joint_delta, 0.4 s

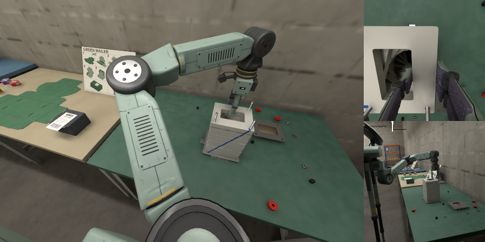R joints -47 114 79 99 65 96 -146, 701 -63 215, 0 0 -100, 100 0 0, 37. Torso joints 599. Base. Camera 234 23 570, 67 20 -71, 28 -96 0

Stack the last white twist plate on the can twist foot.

R500499502502502497499515
